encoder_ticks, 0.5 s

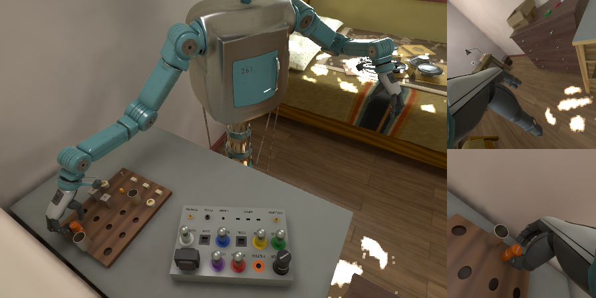R joints 0 38 53 71 17 -64 13, 253 -766 88, 0 0 -100, 41 -91 0, 37, tips 15 21 124, 24 73 125, 6 73 125. L joints -9 55 18 122 51 -75 17, 397 423 205, 0 0 -100, -100 0 0, 96, tips 15 12 123, 21 -106 124, 4 -106 125. Torso joints 435. Base. Camera 862 -517 816, -64 32 -70, 47 88 -3
2046,2481,2651,2851,2241,1323,2194,37,15,21,124,24,73,125,6,73,125,1946,2675,2254,3432,2628,1199,2239,96,15,12,123,21,-106,124,4,-106,125,435,0,0,2048

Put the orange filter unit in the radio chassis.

2047,2472,2647,2839,2234,1348,2195,30,15,26,124,24,68,125,6,68,125,1946,2675,2254,3432,2628,1199,2239,96,15,12,123,21,-106,124,4,-106,125,435,0,0,2048
